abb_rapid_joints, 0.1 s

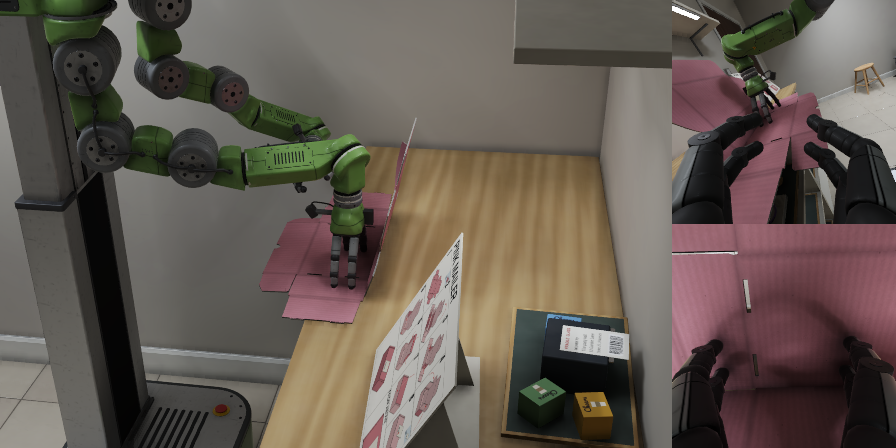R joints -14 4 58 32 38 -115 -38, 546 -78 874, 0 0 -100, 1 100 0, 126, tips 19 -76 145, 18 75 146, -18 75 146, -18 -76 146. L joints 44 -6 58 8 145 -163 11, 404 219 930, 19 -98 -1, -87 -16 -46, 49, tips 18 33 147, 18 -33 147, -18 -32 146, -18 33 147. Torso joints 771. Base. Camera 863 -1796 1931, -17 86 -48, 98 18 -3
T_ROB_R: MoveAbsJ [-14.1,3.5,58.3,31.6,38.3,-114.6,-37.5], vmax, fine, tool0;
T_ROB_R: g_MoveTo 126.1;
T_ROB_R: Set_thumb [18.7,-75.6,145.3];
T_ROB_R: Set_index [18.4,74.5,146.4];
T_ROB_R: Set_middle [-18.4,74.5,146.2];
T_ROB_R: Set_ring [-18.4,-75.6,145.5];
T_ROB_L: MoveAbsJ [44.0,-5.7,58.2,7.8,144.7,-163.1,11.3], vmax, fine, tool0;
T_ROB_L: g_MoveTo 49.2;
T_ROB_L: Set_thumb [18.4,32.7,146.6];
T_ROB_L: Set_index [18.4,-32.6,146.6];
T_ROB_L: Set_middle [-18.4,-32.4,146.4];
T_ROB_L: Set_ring [-18.4,32.7,146.9];
Set_torso [771.3];
Set_base [0.0,0.0,0.0];

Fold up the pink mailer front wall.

T_ROB_R: MoveAbsJ [-14.1,4.1,57.1,30.8,37.7,-113.1,-38.3], vmax, fine, tool0;
T_ROB_R: g_MoveTo 119.1;
T_ROB_R: Set_thumb [17.8,-72.0,146.6];
T_ROB_R: Set_index [18.4,73.1,146.8];
T_ROB_R: Set_middle [-18.4,73.3,146.9];
T_ROB_R: Set_ring [-18.4,-71.9,146.8];
T_ROB_L: MoveAbsJ [44.1,-1.9,47.8,8.9,138.0,-158.8,-0.9], vmax, fine, tool0;
T_ROB_L: g_MoveTo 49.0;
T_ROB_L: Set_thumb [18.4,33.1,146.5];
T_ROB_L: Set_index [18.4,-32.6,146.5];
T_ROB_L: Set_middle [-18.4,-32.7,146.4];
T_ROB_L: Set_ring [-18.4,32.9,147.0];
Set_torso [768.5];
Set_base [-0.1,0.1,0.0];
